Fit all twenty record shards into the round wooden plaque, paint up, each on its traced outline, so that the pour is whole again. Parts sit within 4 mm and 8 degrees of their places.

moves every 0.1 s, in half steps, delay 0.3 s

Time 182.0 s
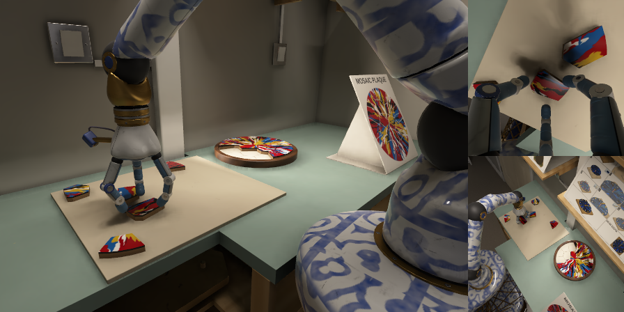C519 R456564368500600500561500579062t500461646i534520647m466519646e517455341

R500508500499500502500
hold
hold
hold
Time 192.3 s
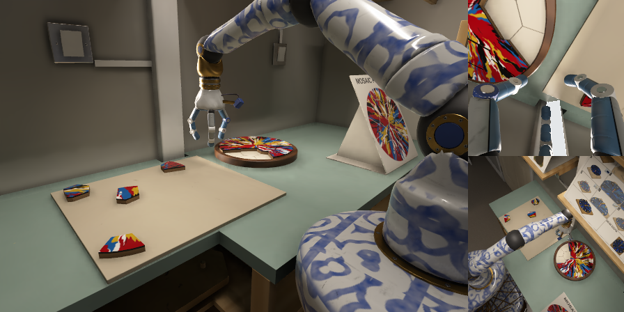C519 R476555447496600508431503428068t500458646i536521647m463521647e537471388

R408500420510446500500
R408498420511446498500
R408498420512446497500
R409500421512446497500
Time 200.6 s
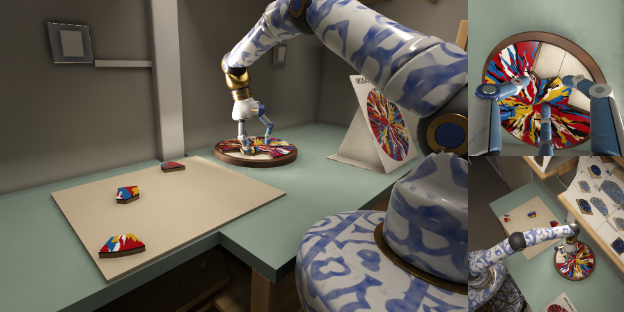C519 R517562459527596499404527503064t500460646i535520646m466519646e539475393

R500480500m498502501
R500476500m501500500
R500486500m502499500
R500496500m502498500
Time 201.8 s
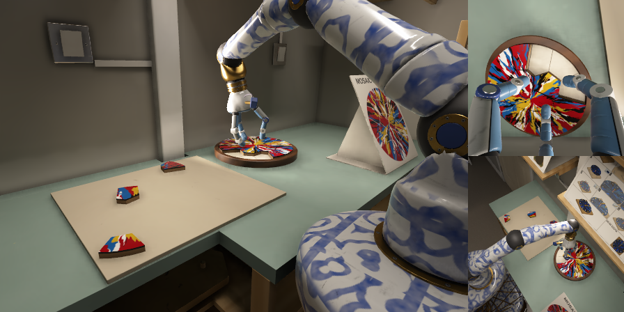C519 R508555455524597500405523519060t500462647i533519646m467519646e537472389

R403498452509556514500t500499500i501500500m499501500
R403500452508556513500i503501501m497502501
R403502452508554513500i502501501
R405506453506554512500
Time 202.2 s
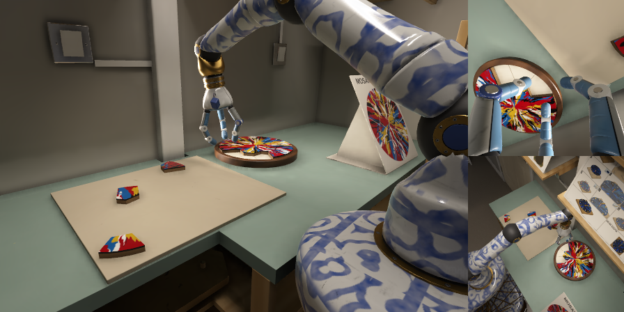C519 R487553444514599500420512558055t500464646i531518646m470518646e529471383

R411518455503552512500
R419532461503548512500
R437542470502538511500
R457542480501526508500
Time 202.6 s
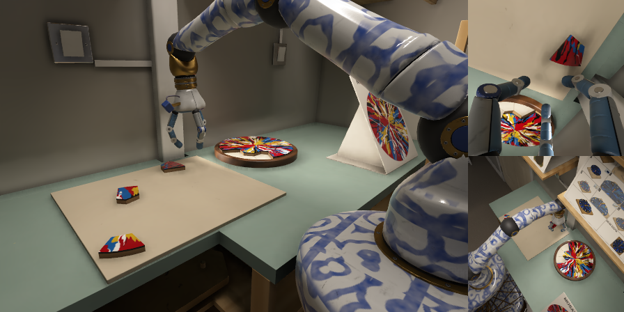C519 R466555433506600500450503586059t500462646i533519647m468519647e520475378

R479526491
R494508498500504503500
hold
R502500501500500500500
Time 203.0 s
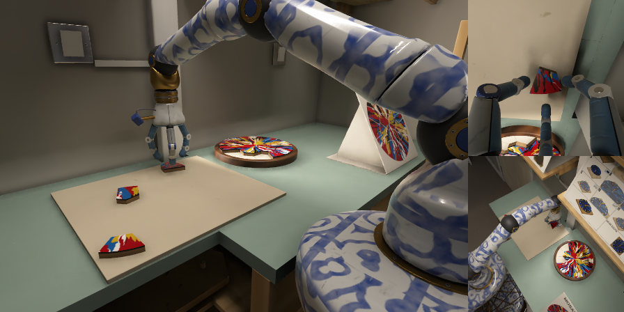C519 R455563429501600500469500595059t500462646i533519647m468519647e515480376

hold
hold
R501508498
R501518498
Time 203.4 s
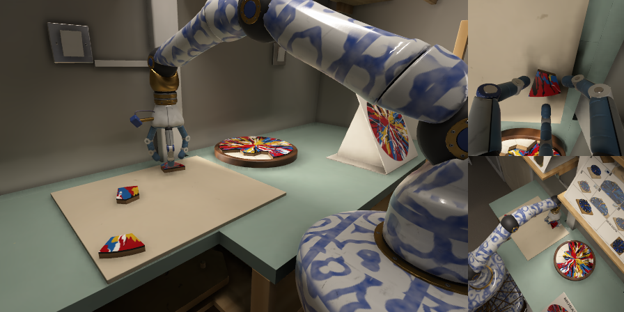C519 R455563429500600500469500595059t500462646i533519647m468519647e515480376

R501518498
R501514498
R500508500
hold
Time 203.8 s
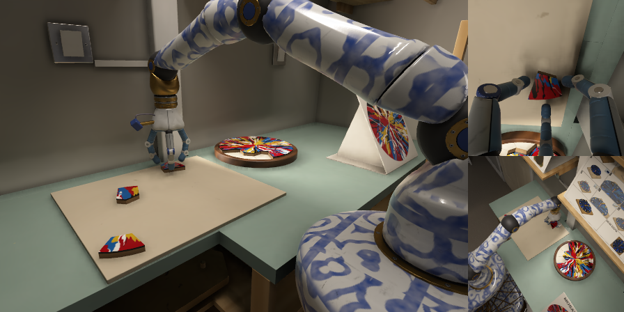C519 R456566428500600500469500595059t500462646i533519647m468519647e514480377

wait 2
Rt500504500i495498500m504497500
hold
Rt500504500i495497500m505497500
Rt500504500i496497500m505498500
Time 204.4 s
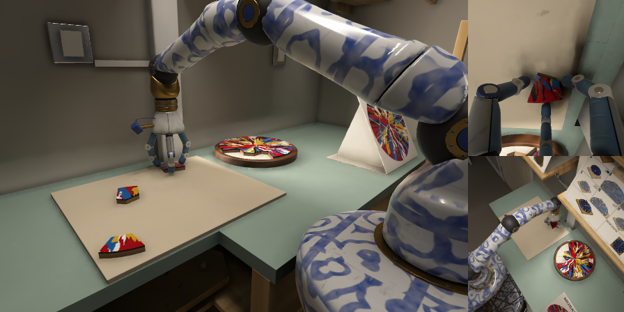C519 R456568428500600500469500595059t500462646i533519647m468519647e514481377

Rt500504500i496497500m505498500
Rt500504500i495497500m502499500
Rt500501500i497499499m503498499
Rt500504498i493496497m507496497
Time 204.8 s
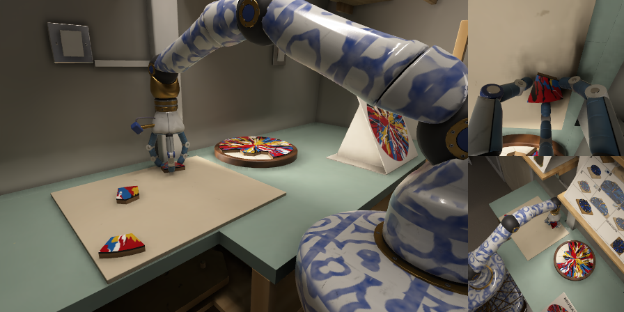C519 R456567428500600500469500595047t500468646i527516647m473516647e514481377

Rt500505498i492496497m508495497
Rm508496497
R500490500i493496498
R500476500
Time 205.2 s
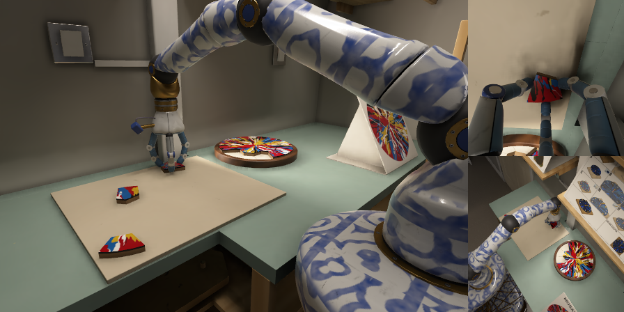C519 R456568428500600500469500595045t500469646i526515647m474515646e514481377

R504472501500496500500m507497498
R508480503500490500500
R512486507500478500500
R519486512500462500500
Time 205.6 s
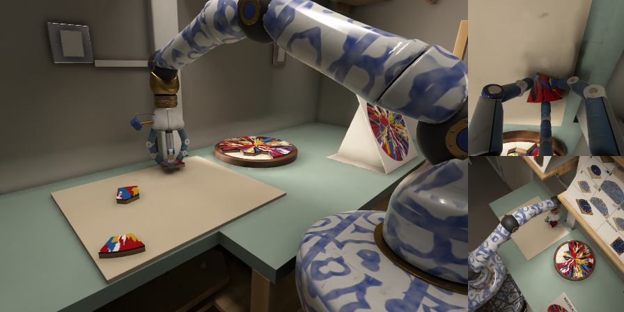C519 R456564428500600500468500595045t500469646i526515647m474515646e515479376

R529484515498446499500
R535486519498434499500
R539488522500428500500
R540490523500426500500
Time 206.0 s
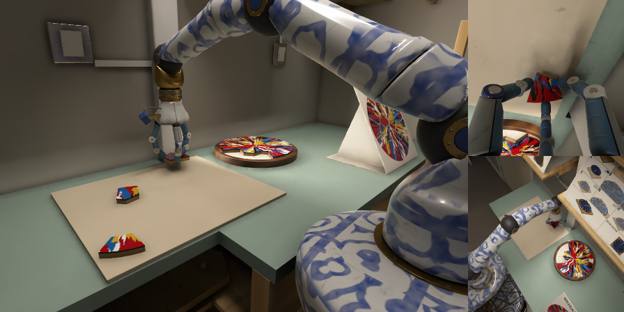C519 R460560431500600500443500582045t500469646i526515647m474515646e519476378

R540492523498426499500
R539494522498426499500
R540498520500426500500
R541498521500426500500
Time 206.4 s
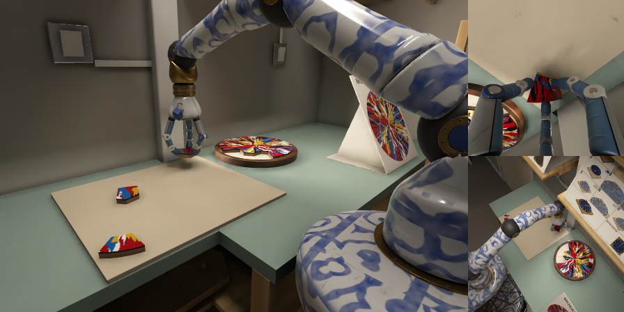C519 R469558436500600500408500538045t500469646i526515647m474515646e526473382

R539498522500426500500
R539500522500426500500
R540500523500426500500
R540500523501426498500
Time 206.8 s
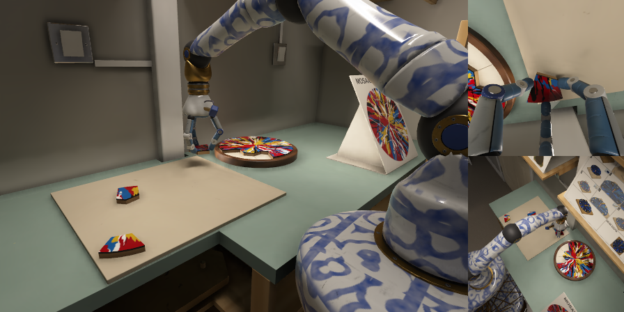C519 R478558441500600500402500482045t500469646i526515647m474515646e533471386

R539502522501426498500
R539502522498426499500
R539502522498428499500
R539504522500428500500
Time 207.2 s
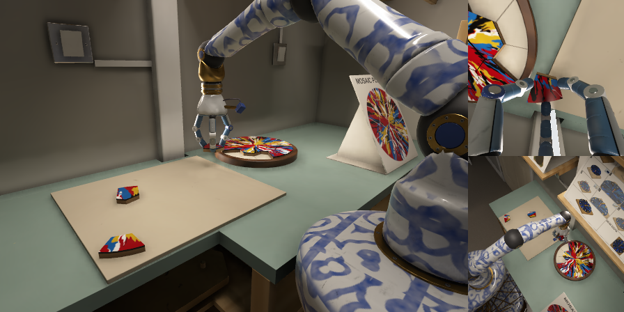C519 R486558446500600500427500431045t500469646i526515647m474515646e540470390

R538504519500428500500
R535504519500432500500
R530504517500444500500
R522504511500460500500
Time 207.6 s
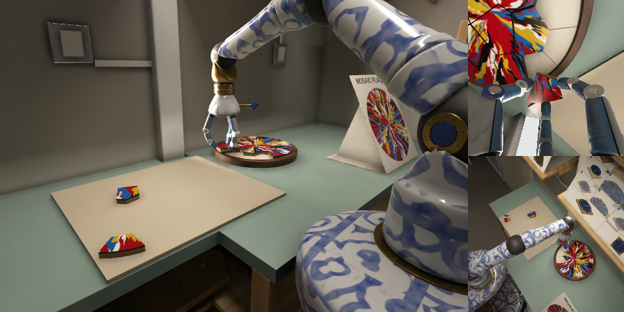C519 R495559451500600500475500403045t500469646i526515647m474515646e547471393

R514504505500476500500
R506502502500490500500
hold
R500500500500500500500
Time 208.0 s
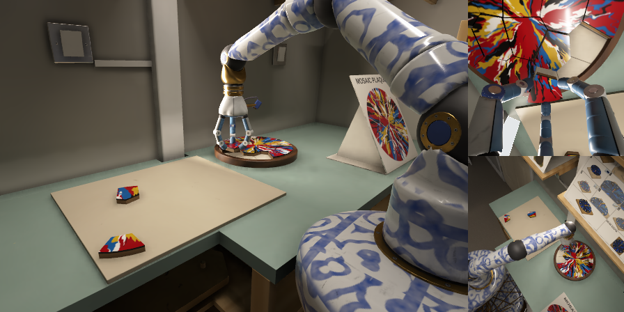C519 R500560454500600500507500400045t500469646i526515647m474515646e552472396

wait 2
R500504497502502501500
R500508497
R498510499
R500510500500502500500
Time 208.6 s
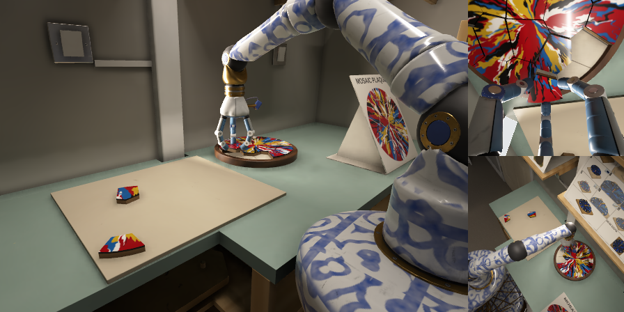C519 R500560454500600500509500400045t500469646i526515647m474515646e552471395

R503506502
R506500505
Rm506496498
R500500500
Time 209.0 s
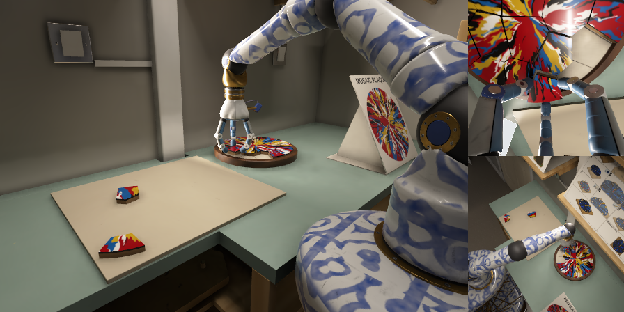C519 R500563454500600500507500400045t500469646i526515647m474515646e552472396

hold
hold
hold
Rt500503499i497498499m503498499
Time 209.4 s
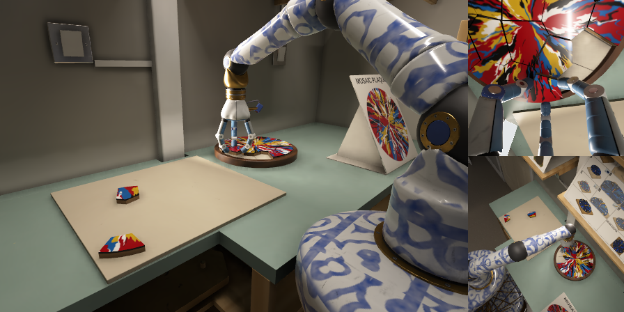C519 R501563454500600501507501400045t500469646i526515647m474514646e552472396

Rt500501500i499500500m501500500
Rt500499500i501501500m499500500
Rt500498500i501501500m499501500
Rt500497500i502501500m498501500
Rt500497500i504502500m496502500
Rm497502500
hold
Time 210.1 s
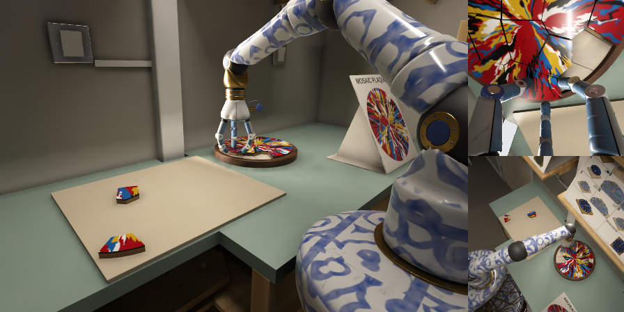C519 R501563454500600501507501400049t500466646i528516647m472515647e552472396

Rm499501500
hold
R500492500
R500476500
R500474500
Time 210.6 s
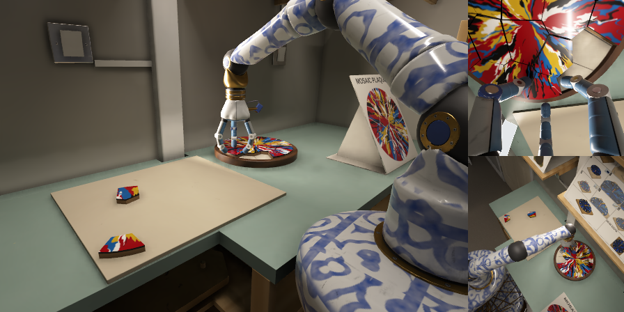C519 R501563454500600501507501400055t500464646i531518647m469517647e552472396

hold
hold
hold
R485488481500502500500t500495500i504503500m496503500
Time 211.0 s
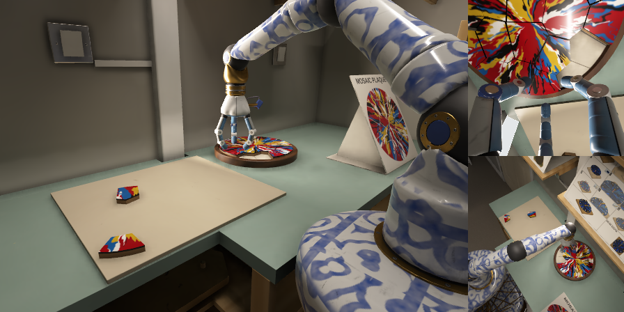C519 R501559454500600501507501400055t500464646i531518647m469517647e552471395

R467480460500504500500
R449478439500508500500
R436482426500510500500t500498500m498501500
R427490414500510500500
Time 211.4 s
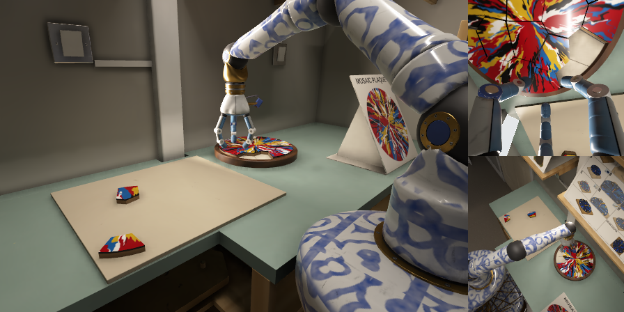C519 R498557451499600501506501400059t500462646i533519647m467519647e551468393

R423496409498512499500
R422498411498512499500
R421500410499512502500
R423500409499512502500
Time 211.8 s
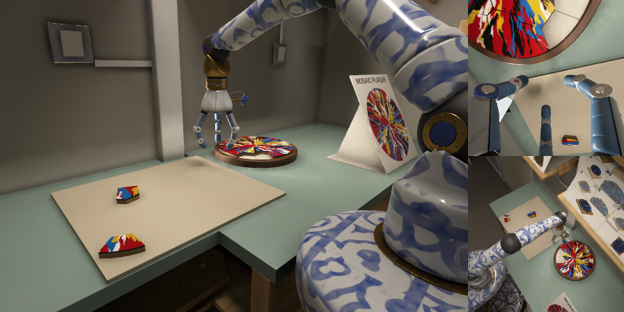C519 R484554434500600501498501400065t500459646i535521647m465520647e543463385

R422500408500512500500
R422500408500512500500
R425504410497512500500
R428514416499510502500
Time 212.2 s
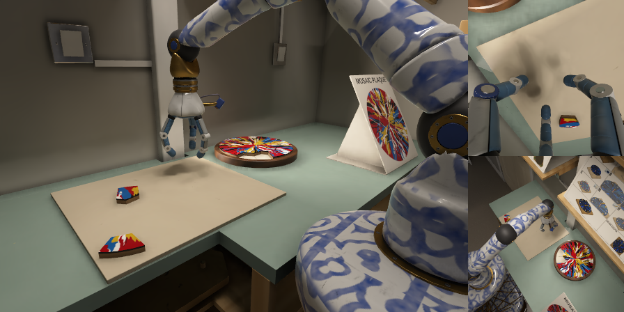C519 R466554414500600501489501401065t500459646i535521647m465520647e533462378

R432528424499508502500
R448536440499508502500
R464540458
R483524480500502500500
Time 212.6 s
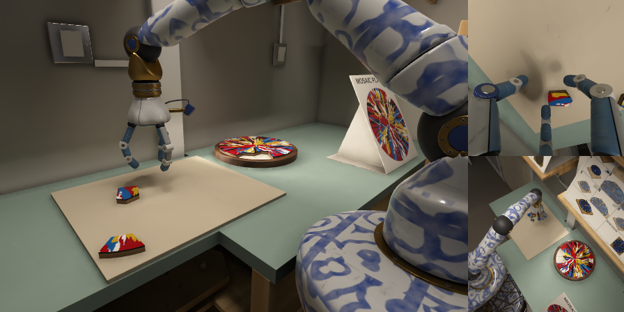C519 R450557394500600500480500402065t500459646i535521647m465520647e522466371

R496508495
hold
hold
R499508502500500503500
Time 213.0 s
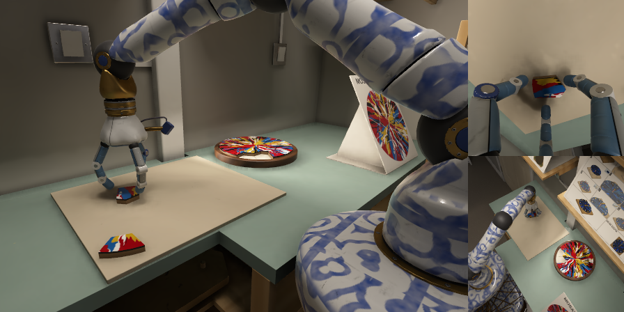C519 R443563386501600500477500403065t500459646i535521647m465520647e517469369

R498518503
R500520503
R500516500e500508510
hold
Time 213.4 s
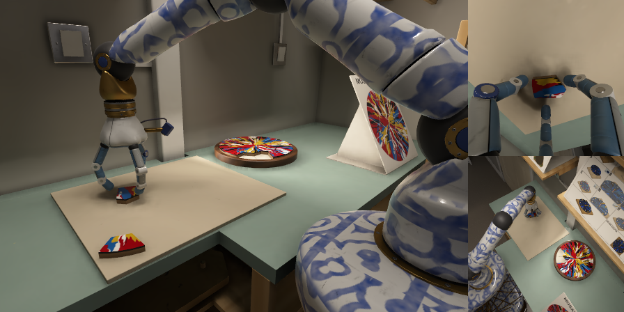C519 R443565386499600500477500403065t500459646i535521647m465520647e517470370

hold
R500500500
hold
Rt500502500i497498500m503499500
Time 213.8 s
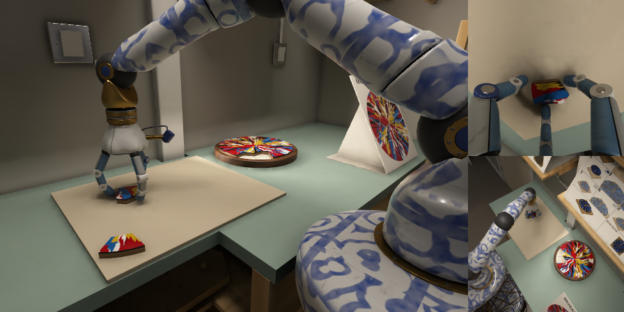C519 R443567387499600500477500403065t500459646i535521647m465520647e517471371

Rt500504500i495497500m504498500
Rt500504500m504498500
R500500500t500504500i495497500m504497500
Rt500504500i495497500m504497500
Rt500504500i495497500m504497500
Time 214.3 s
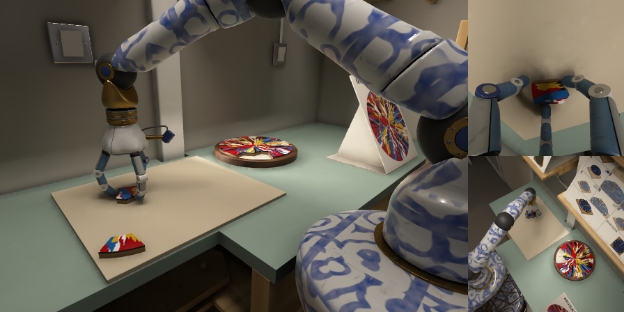C519 R443568387499600500477500403058t500462646i531518647m468519647e517471371

Rt500504501i500500499m500501500
Rt500502500i495497499m504498499
Rt500505498i491495497m509496497
Rm509495497
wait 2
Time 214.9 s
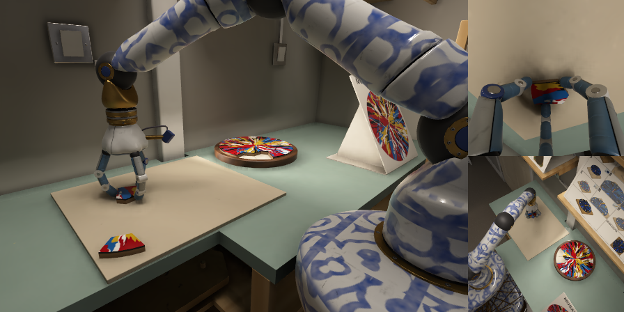C519 R443568387499600500477500403052t500466647i529517647m470517647e517471371

R500498500
R500484500
R503470500
R508472503500506500500
R513480510500516500500
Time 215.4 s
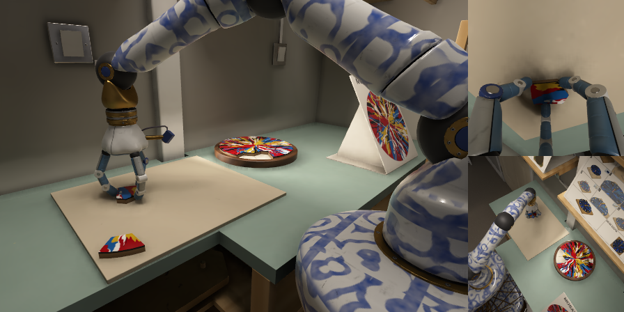C519 R443567387499600500477500403051t500466646i529516647m470517646e517471371

R526482522500532500500
R540480530500548500500
R554482538498562499500
R562486544498572499500
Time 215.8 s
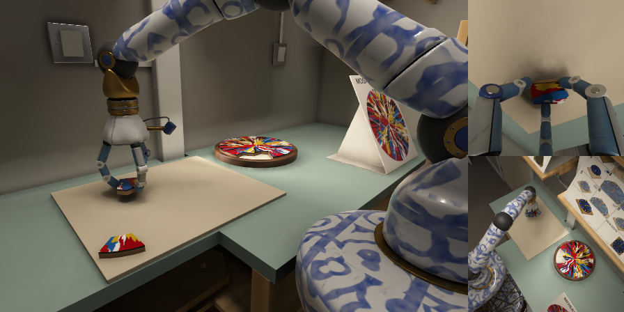C519 R445562388499600500468500405051t500466646i529516647m470517646e520467370

R564490548500576500500
R564494548500576500500
R562498547498576499500
R562500547498576499500
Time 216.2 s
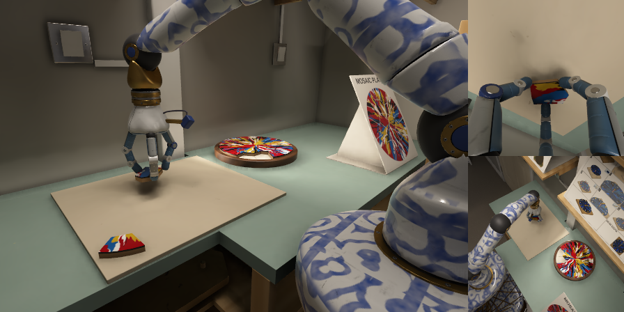C519 R457558397499600500427500432051t500466646i529516647m470517646e528460370

R564500548501576498500
R564498548501576498500
R564500548500576500500
R564500548498576499500
